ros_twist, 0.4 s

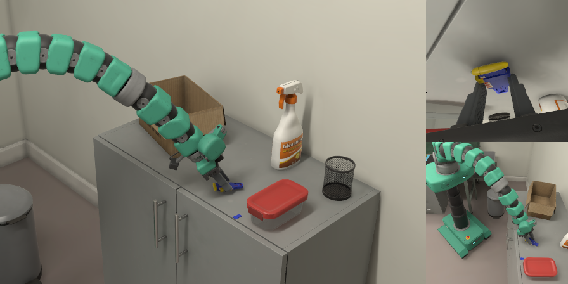R 831 53 26, 57 9 -81, -16 99 0, 31. Camera 805 -1590 1108, -1 87 -50, 100 2 2

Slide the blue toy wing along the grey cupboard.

twist: {linear: {x: -0.003, y: 0.001, z: -0.015}, angular: {x: 0.01, y: -0.01, z: 0.04}}
gripper: {position: 0.027}
